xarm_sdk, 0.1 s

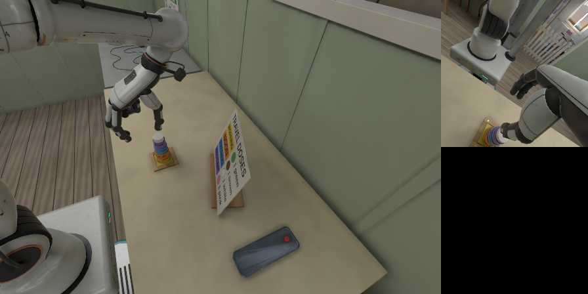R 367 230 199, 1 1 -100, -100 0 -1, 74, tips 21 19 176, 34 114 178, 9 115 178, -14 58 89, -31 57 80. Base. Camera 368 -295 625, 32 61 -72, 90 -44 4
arm.set_servo_cartesian([366.7, 229.9, 199.3, -179.3, 0.4, -90.0])
arm.set_gripper_position(459)
arm.move_thumb(20.6, 19.3, 176.3)
arm.move_index(34.1, 113.7, 177.7)
arm.move_middle(9.3, 114.7, 177.7)
arm.move_ring(-14.3, 57.6, 89.3)
arm.move_little(-31.4, 57.3, 80.4)
base.move(0.0, 0.0, 0.0)

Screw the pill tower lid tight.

arm.set_servo_cartesian([340.0, 210.6, 220.8, -179.9, -0.2, -90.0])
arm.set_gripper_position(470)
arm.move_thumb(20.9, 18.2, 176.3)
arm.move_index(34.1, 114.7, 177.4)
arm.move_middle(9.3, 115.7, 177.5)
arm.move_ring(-14.0, 57.1, 93.2)
arm.move_little(-30.4, 57.3, 82.4)
base.move(-0.1, -0.1, 0.0)
